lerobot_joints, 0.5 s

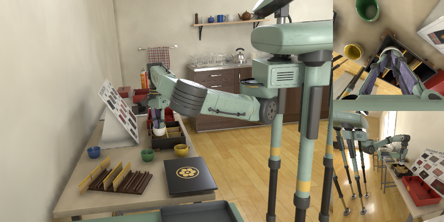R joints -45 107 76 118 -111 -95 62, 613 -117 898, 0 0 -100, 68 -73 0, 17. Torso joints 575. Base. Camera 506 981 1290, 6 -96 -28, -100 -5 -7
{"j1.pos": -45.4, "j2.pos": 106.6, "j3.pos": 75.8, "j4.pos": 117.8, "j5.pos": -111.5, "j6.pos": -94.5, "j7.pos": 62.0, "grip.pos": 14, "t1.pos": 574.6, "forward.pos": 0.0, "left.pos": 0.0, "turn_left.pos": 0.0}

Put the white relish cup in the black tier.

{"j1.pos": -45.4, "j2.pos": 105.4, "j3.pos": 77.1, "j4.pos": 118.3, "j5.pos": -109.9, "j6.pos": -93.8, "j7.pos": 62.0, "grip.pos": 14, "t1.pos": 574.6, "forward.pos": 0.0, "left.pos": -0.1, "turn_left.pos": 0.0}
